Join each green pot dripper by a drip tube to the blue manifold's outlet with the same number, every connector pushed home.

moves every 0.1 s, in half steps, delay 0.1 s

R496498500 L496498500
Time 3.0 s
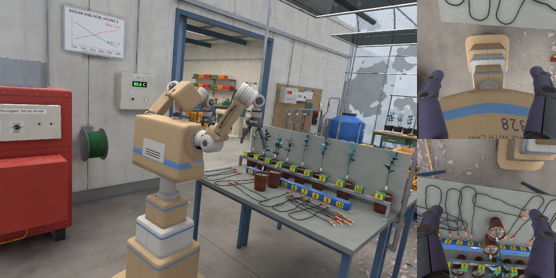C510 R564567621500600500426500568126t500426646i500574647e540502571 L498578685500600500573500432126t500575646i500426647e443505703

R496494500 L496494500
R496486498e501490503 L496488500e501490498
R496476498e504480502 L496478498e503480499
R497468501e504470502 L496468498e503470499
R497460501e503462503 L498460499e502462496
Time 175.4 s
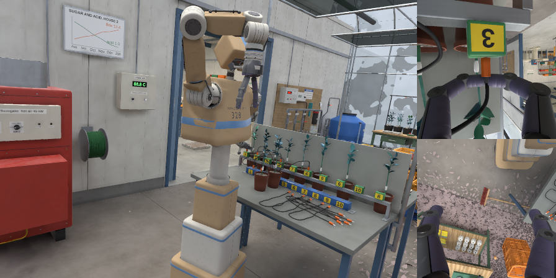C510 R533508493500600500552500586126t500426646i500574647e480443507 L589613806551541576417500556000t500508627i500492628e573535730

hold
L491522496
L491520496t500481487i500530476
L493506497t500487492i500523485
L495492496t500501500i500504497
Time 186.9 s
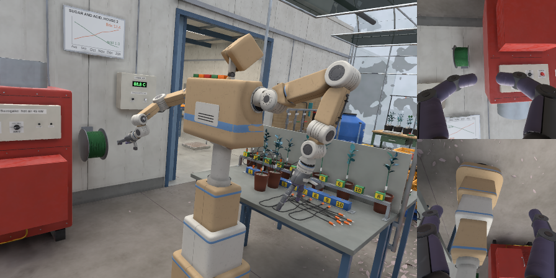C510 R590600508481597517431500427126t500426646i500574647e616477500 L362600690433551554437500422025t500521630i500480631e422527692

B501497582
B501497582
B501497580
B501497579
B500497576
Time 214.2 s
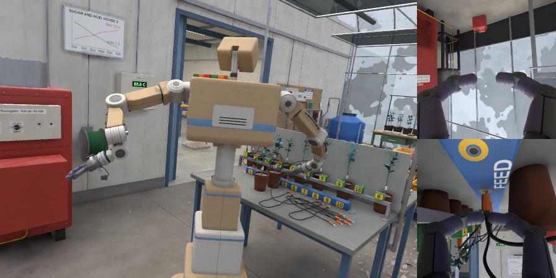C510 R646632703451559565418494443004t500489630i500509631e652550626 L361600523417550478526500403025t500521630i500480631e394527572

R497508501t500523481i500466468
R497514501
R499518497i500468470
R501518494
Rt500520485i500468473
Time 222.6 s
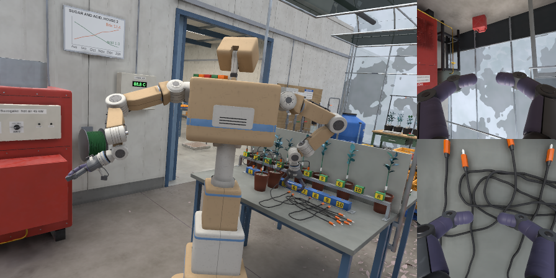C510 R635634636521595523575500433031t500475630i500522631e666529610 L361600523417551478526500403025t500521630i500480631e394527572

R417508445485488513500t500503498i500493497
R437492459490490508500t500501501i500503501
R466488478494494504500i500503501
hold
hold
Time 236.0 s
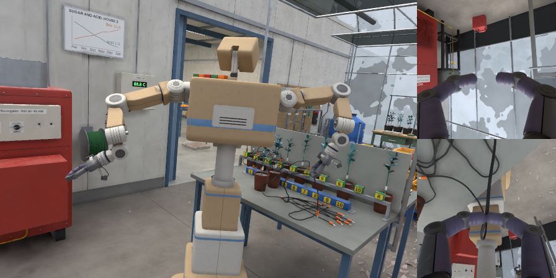C510 R638597588457590506486500401000t500492630i500506631e668490618 L361600523417551478526500403025t500521630i500480631e394527572

hold
hold
hold
hold
hold
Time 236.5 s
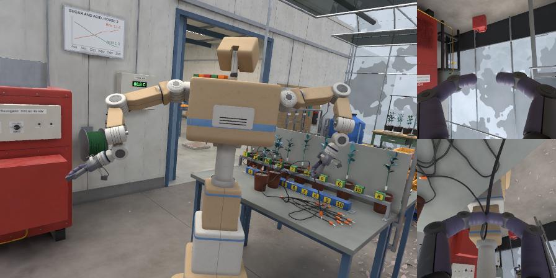C510 R638597588457590506486500401000t500492630i500506631e668490618 L361600523417551478526500403025t500521630i500480631e394527572

hold
hold
hold
hold
hold
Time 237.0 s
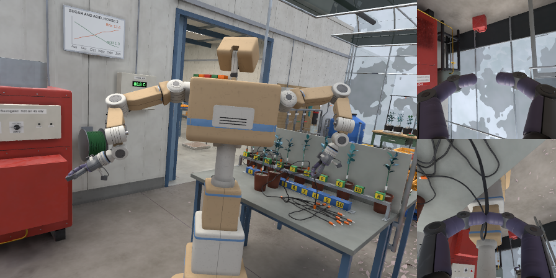C510 R638597588457590506486500401000t500492630i500506631e668490618 L361600523417551478526500403025t500521630i500480631e394527572

hold
hold
hold
hold
hold
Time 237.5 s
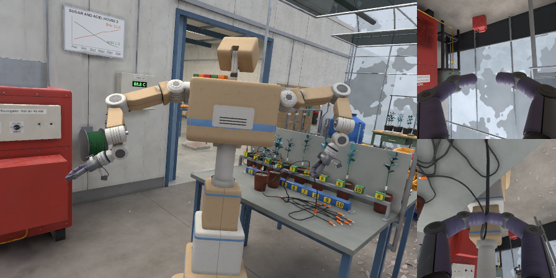C510 R638597588457590506486500401000t500492630i500506631e668490618 L361600523417551478526500403025t500521630i500480631e394527572

hold
hold
hold
hold
hold
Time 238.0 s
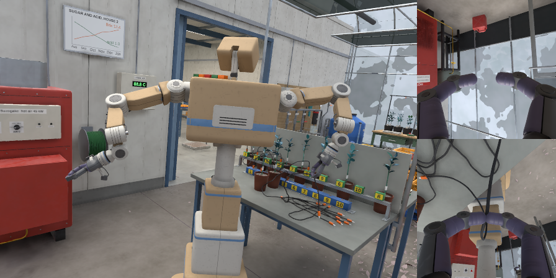C510 R638597588457590506486500401000t500492630i500506631e668490618 L361600523417551478526500403025t500521630i500480631e394527572

hold
hold
hold
hold
hold
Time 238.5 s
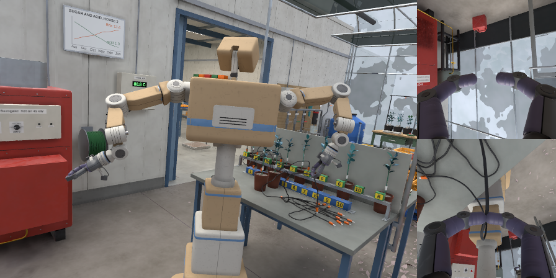C510 R638597588457590506486500401000t500492630i500506631e668490618 L361600523417551478526500403025t500521630i500480631e394527572

hold
hold
hold
hold
hold
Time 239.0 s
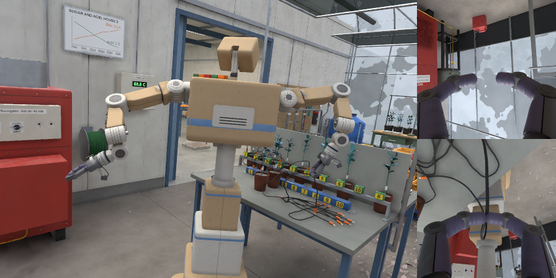C510 R638597588457590506486500401000t500492630i500506631e668490618 L361600523417551478526500403025t500521630i500480631e394527572

hold
hold
hold
hold
hold
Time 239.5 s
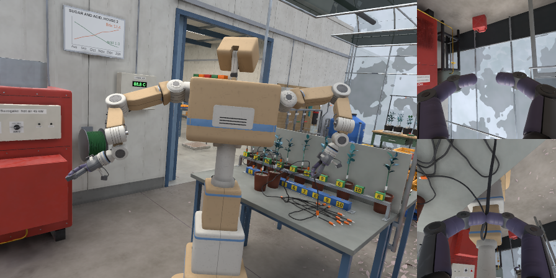C510 R638597588457590506486500401000t500492630i500506631e668490618 L361600523417551478526500403025t500521630i500480631e394527572

hold
hold
hold
hold
hold
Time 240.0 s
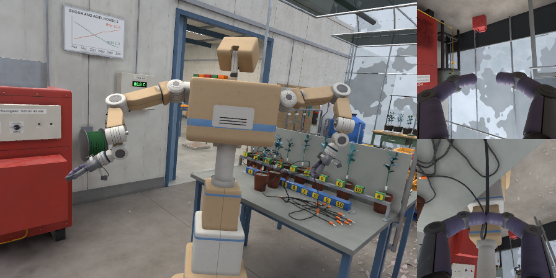C510 R638597588457590506486500401000t500492630i500506631e668490618 L361600523417551478526500403025t500521630i500480631e394527572

hold
hold
hold
hold
hold
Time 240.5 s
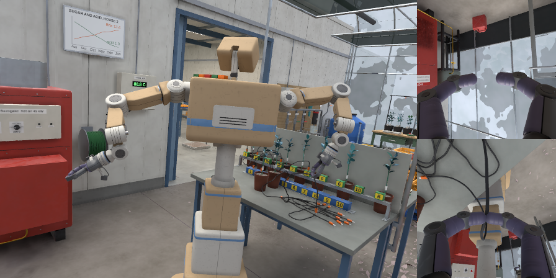C510 R638597588457590506486500401000t500492630i500506631e668490618 L361600523417551478526500403025t500521630i500480631e394527572

hold
hold
hold
hold
hold
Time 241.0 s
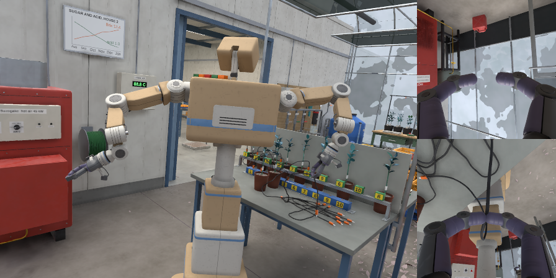C510 R638597588457590506486500401000t500492630i500506631e668490618 L361600523417551478526500403025t500521630i500480631e394527572

hold
hold
hold
hold
hold
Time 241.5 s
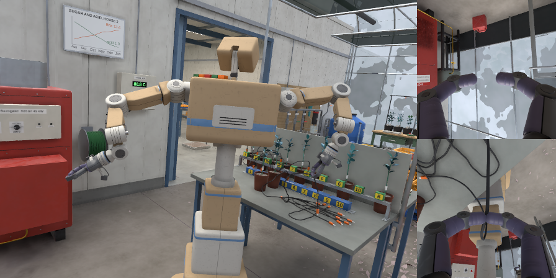C510 R638597588457590506486500401000t500492630i500506631e668490618 L361600523417551478526500403025t500521630i500480631e394527572

hold
hold
hold
hold
hold
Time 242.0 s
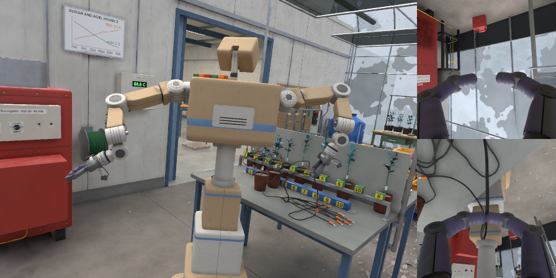C510 R638597588457590506486500401000t500492630i500506631e668490618 L361600523417551478526500403025t500521630i500480631e394527572

hold
hold
hold
hold
hold
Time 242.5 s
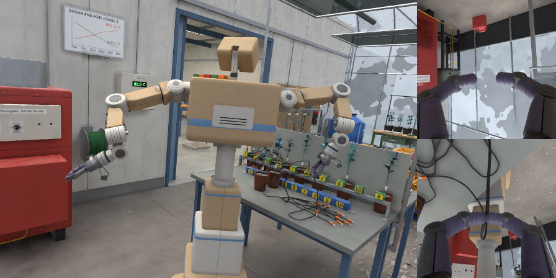C510 R638597588457590506486500401000t500492630i500506631e668490618 L361600523417551478526500403025t500521630i500480631e394527572

hold
hold
hold
hold
hold
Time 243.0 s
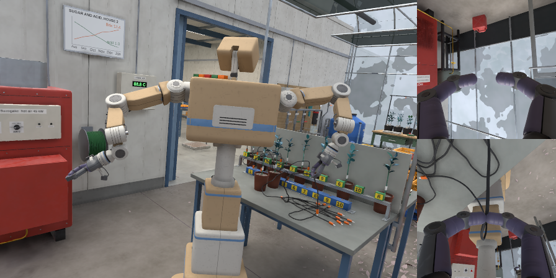C510 R638597588457590506486500401000t500492630i500506631e668490618 L361600523417551478526500403025t500521630i500480631e394527572

hold
hold
hold
R507500485500514496500
R514502469498528490500
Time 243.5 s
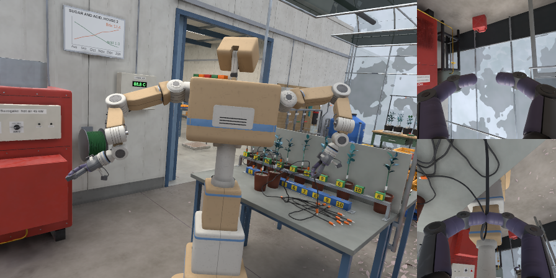C510 R639597588458590507484500401000t500492630i500506631e668490618 L361600523417551478526500403025t500521630i500480631e394527572

R519506454496542485500
R520514445493550482500t500511493i500482488
R517530448489552480500t500510494i500484490
R508544462487546479500t500511493i500483488
R495554482487534479500t500512491i500481486
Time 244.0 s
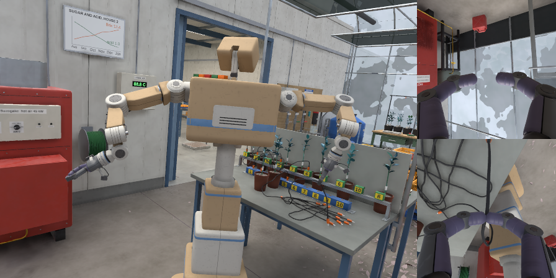C510 R644603575476596515445499416000t500491630i500506631e670503608 L361600522417551478526500403025t500521630i500480631e394527572

R486560502488522482500t500513491i500480485
R480562515489514486500
R478562521488510488500
R475560522489506491500
R474560523491502491500
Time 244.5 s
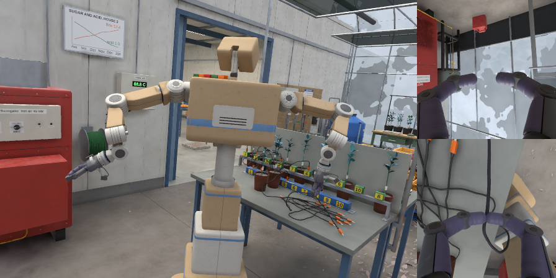C510 R640620576492599508432500427000t500492630i500506631e670515604 L361600523417551478526500403025t500521630i500480631e394527572

R476558524491502491500
R477558527492500490500
R476556529491500491500
R474558528491500491500
R477556527491500491500
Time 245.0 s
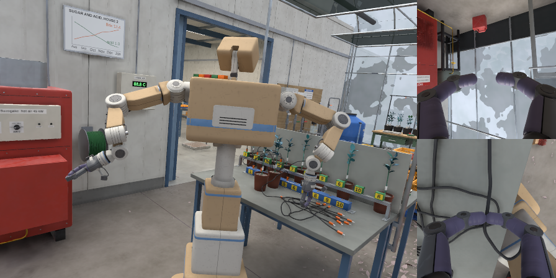C510 R633637582500600500431500428000t500492630i500506631e667526604 L361600523417551478526500403025t500521630i500480631e394527572

R476554529493500492500
R480546526494500493500
R485534519494500495500
R491518511t500511492i500482487
Rt500508495i500487492
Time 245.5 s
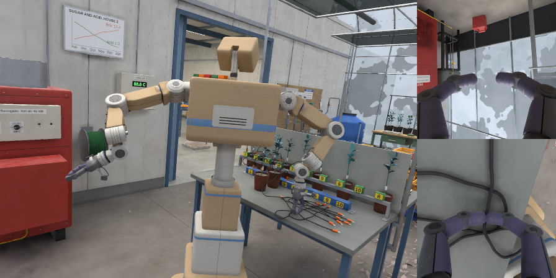C510 R628650588506600495431500428000t500492630i500506631e663538607 L361600523417551478526500403025t500521630i500480631e394527572

Rt500506496i500490494
hold
hold
hold
Rt500506496
Rt500502498i500496496
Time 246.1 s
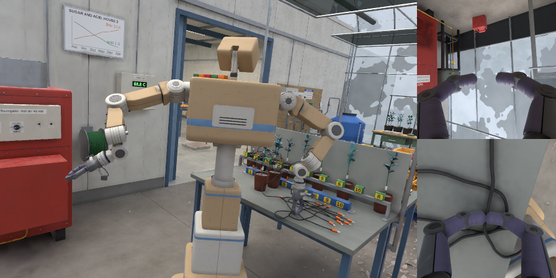C510 R628650588506600494431500428000t500491630i500506631e662538607 L361600523417551478526500403025t500521630i500480631e394527572

Rt500494499i500506498
Rt500489500i500513499
Rt500489500i500514500
hold
Rt500498500i500505501
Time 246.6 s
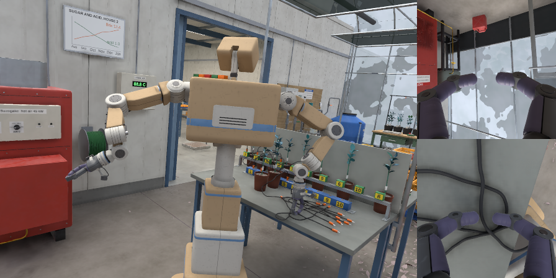C510 R628650588506600494431500428021t500480630i500517630e662538607 L361600523417551478526500403025t500521630i500480631e394527572

hold
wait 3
R501496503
R501492503
R501484503
R502476501
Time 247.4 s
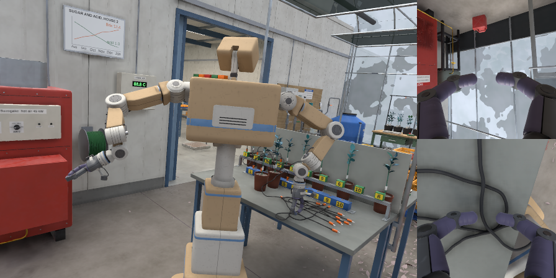C510 R628649588506600494431500428025t500480630i500520631e663538607 L361600523417551478526500403025t500521630i500480631e394527572

R500470500
R499464502498496499500
R502454505493478490500
R503452508487458481500
R508472512483448475500e491520520
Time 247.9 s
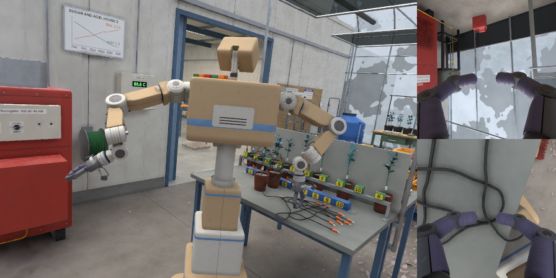C510 R628639588512599492439500420025t500480630i500520631e665532608 L361600523417551478526500403025t500521630i500480631e394527572

R514494522484442471500e481540522
R531502544489438466500e482540512
R548502565491442465500e485528493
R560506582492452468500e493516473
R565508590496466470500e493512471
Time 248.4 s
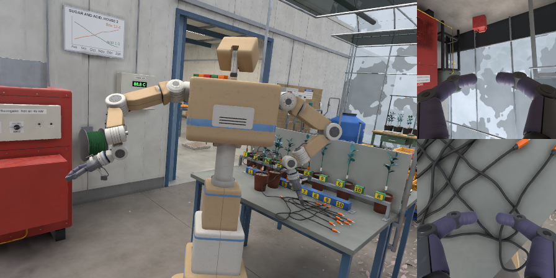C510 R637637600543590495489500401025t500480630i500520631e662539610 L361600523417551478526500403025t500521630i500480631e394527572

R568504598500476471500e490516474
R566498606502484472500e487520479
R564490606501494474500e486522483
R562486602502500477500e483524488
R552484585504502482500e485524500
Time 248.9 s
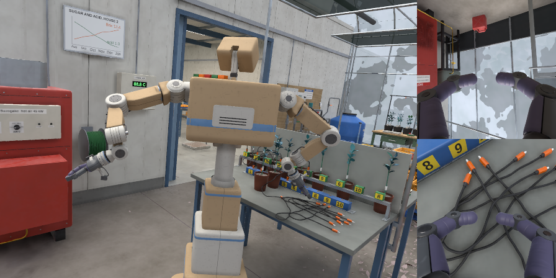C510 R655637626565576502504499400025t500480630i500520631e659544602 L361600523417551478526500403025t500521630i500480631e394527572

R540486568503502488500e489518506
R522490538501502494500
hold
R501498503
hold
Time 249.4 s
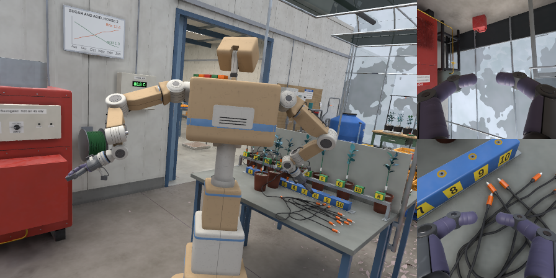C510 R663635638571571501502500400025t500480630i500520631e656548601 L361600523417551478526500403025t500521630i500480631e394527572

R504500502
R513508499501510494500
R527518499500522489500
R537530497498532486500
R541538496497536483500
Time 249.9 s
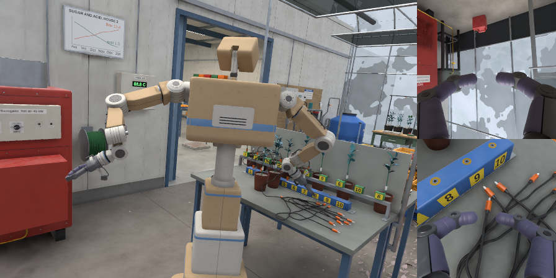C510 R667638637574567494491500400025t500480630i500520631e654551602 L361600523417551478526500403025t500521630i500480631e394527572

R539542496497534483500
R535542496498530486500
R523536497500518491500
R512532499
R504522500
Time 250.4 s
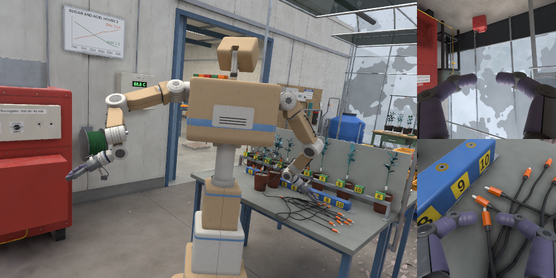C510 R676648636578557473467500406025t500480630i500520631e642563610 L361600523417551478526500403025t500521630i500480631e394527572

R500512500502498501500
R500506509502490501500
R502502516500480500500
R503500519500474500500
R503500519499474502500
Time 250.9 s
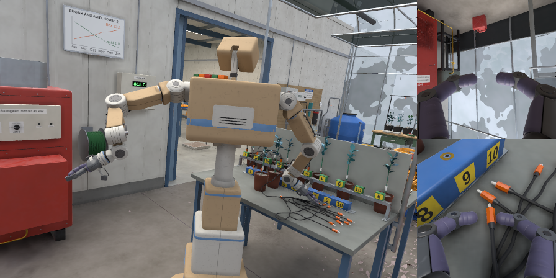C510 R676651638580557481477501403025t500480630i500520631e642563613 L361600523417551478526500403025t500521630i500480631e394527572

R503502519499474502500
R503502519502472501500
R501502518500472500500
R501502518500474500500
R501502512
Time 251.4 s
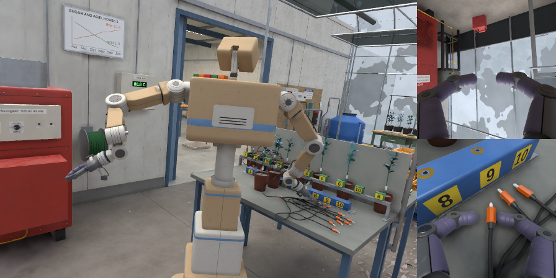C510 R676652644582557502502501400025t500480630i500520631e646559617 L361600523417551478526500403025t500521630i500480631e394527572

R503502503500496500500
hold
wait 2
Rt500507500i500495500
hold
hold
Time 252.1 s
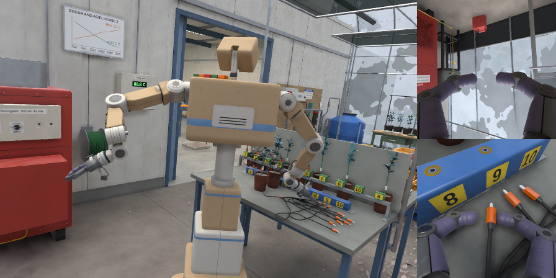C510 R677652644582557506506501400023t500481630i500520630e647558619 L361600523417551478526500403025t500521630i500480631e394527572

Rt500503500i500495500
Ri500495500
Rt500502500i500495500
Rt500498500i500499500
Rt500507495i500487492
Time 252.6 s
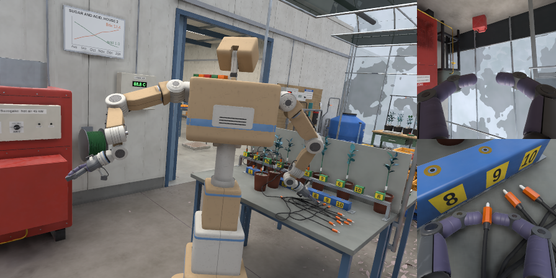C510 R677652644582557506506501400011t500487630i500514631e647558618 L361600523417551478526500403025t500521630i500480631e394527572

Rt500515489i500475482
Rt500518486i500473478
Rt500514491i500478484
R502492501t500512493i500481488
R502482501t500510495i500484491
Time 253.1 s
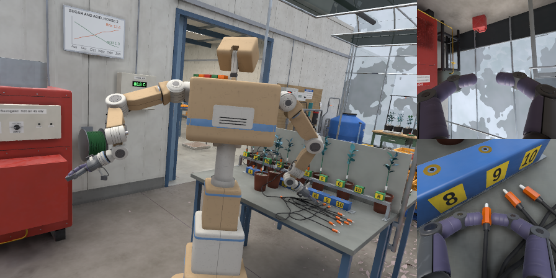C510 R677653644582557506506501400008t500488628i500512629e647558618 L361600523417551478526500403025t500521630i500480631e394527572

R506472501
R511466500
R508476501
hold
hold
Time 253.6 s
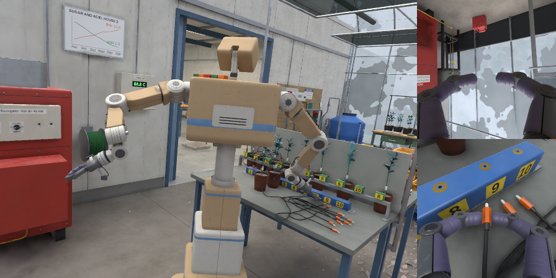C510 R678647645582557506506501400008t500488629i500512630e651554617 L361600523417550478526500403025t500521630i500480631e394527572

hold
hold
hold
R501500498
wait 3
R503470493499494508500
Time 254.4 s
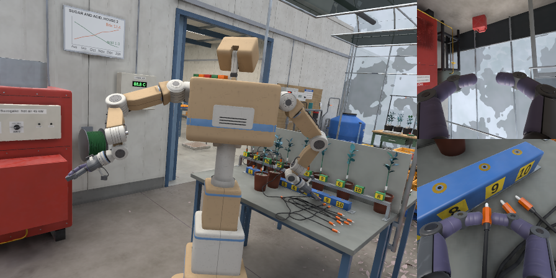C510 R678647644582557506506501400008t500488629i500512630e651554617 L361600523417551478526500403025t500521630i500480631e394527572

R507440485498486519500
R517432481496480538500t500510494i500482489e574386452
R523436484493480554500t500513492i500479485e571356468
R518434499494498558500t500515490i500476482
R512430508491524559500t500518488i500472478
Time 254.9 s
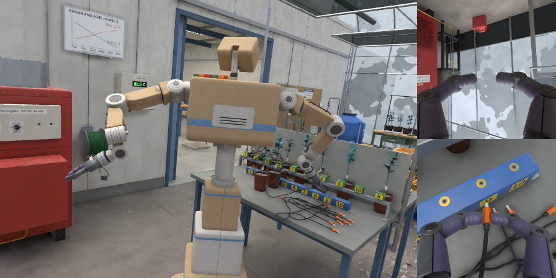C510 R681633641559580513519502402008t500488629i500512630e666531610 L361600522417550478526500403025t500521630i500480631e394527572

R506430511492544551500t500520485i500470474
R502428514497556545500t500521485i500468473
R499430517502560540500i500468472
R496430523506562536500
R495432526510566531500
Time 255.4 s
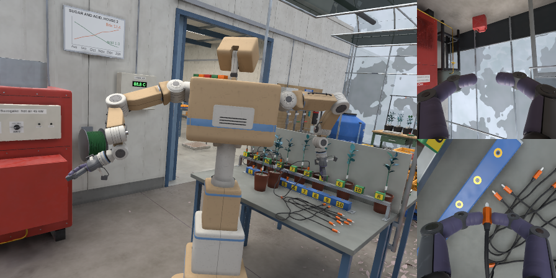C510 R681615644521598496474502404007t500489629i500512630e670502618 L361600523417550478526500403025t500521630i500480631e394527572

R496436529512566527500
R499438532514566524500
R502438536516564523500
R504438539520566520500t500518487i500471476
R504438539521564516500t500515490i500474481
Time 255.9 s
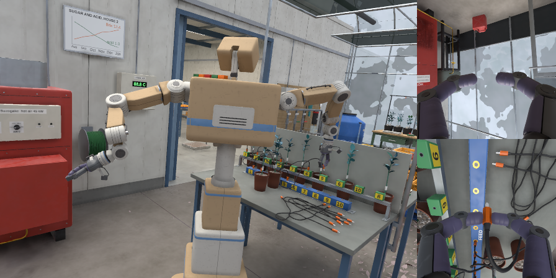C510 R680598653497600504423501437007t500489629i500512630e667487617 L361600523417550478526500403025t500521630i500480631e394527572

R504446535519556511500t500511493i500479486
R505458528516544507500t500508495i500483489
R502476516511526505500
R501490507
hold
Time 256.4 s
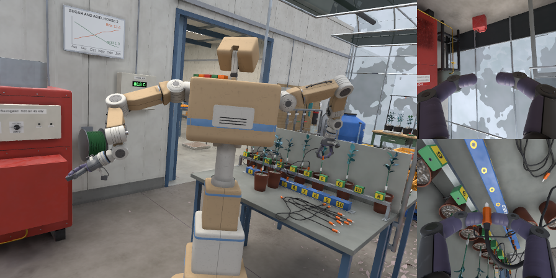C510 R681588661494598520404500472007t500488629i500512630e666480610 L361600523417550478526500403025t500521630i500480631e394527572

hold
hold
hold
hold
hold
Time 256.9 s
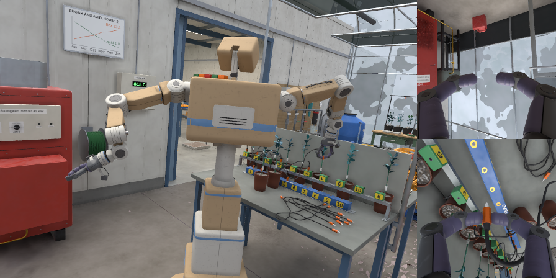C510 R681588661494598520404500471007t500488629i500512630e666480610 L361600523417550478526500403025t500521630i500480631e394527572

hold
B500500505
B500500518
B500500536
B500500550
